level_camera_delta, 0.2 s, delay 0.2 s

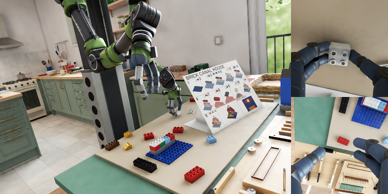R -16 151 641, 0 100 0, 42 0 91, 45, tips 0 -32 145, 12 30 146, -12 31 146. L 112 426 1173, -2 100 -3, 71 3 70, 25, tips 0 21 145, 12 -21 147, -12 -22 146. Base. Camera 467, -4 25 97, 99 17 0

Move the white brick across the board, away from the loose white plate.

R500500500t500500499m500500500 L497501497500498500485t500476490i500521492m500520493 B500500500
